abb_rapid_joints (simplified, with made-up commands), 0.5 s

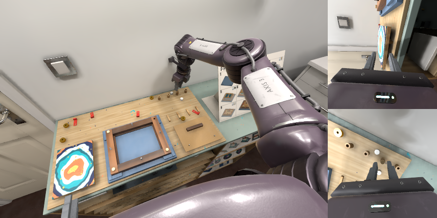R joints 93 25 -124 40 -60 27 84, 672 -320 77, 12 7 -99, 50 -86 0, 26. L joints -30 60 -68 117 82 7 -56, 283 265 49, 99 1 -16, -16 0 -99, 36. Torso joints 822. Base. Camera 125 -26 637, 58 -22 -78, -35 -94 0
T_ROB_R: MoveAbsJ [92.7,25.0,-124.3,40.3,-59.9,27.5,83.6], v10, fine, tool0;
T_ROB_R: g_MoveTo 26.0;
T_ROB_L: MoveAbsJ [-30.1,60.3,-67.7,117.4,82.2,7.2,-55.7], v10, fine, tool0;
T_ROB_L: g_MoveTo 35.6;
Set_torso [821.6];
Set_base [0.0,0.0,0.0];

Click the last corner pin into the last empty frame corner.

T_ROB_R: MoveAbsJ [89.3,23.4,-124.8,37.2,-57.4,27.9,83.7], v60, fine, tool0;
T_ROB_R: g_MoveTo 0.0;
T_ROB_L: MoveAbsJ [-32.8,56.9,-54.7,116.4,71.6,5.2,-56.2], v150, fine, tool0;
T_ROB_L: g_MoveTo 0.0;
Set_torso [822.4];
Set_base [0.1,-0.1,0.0];
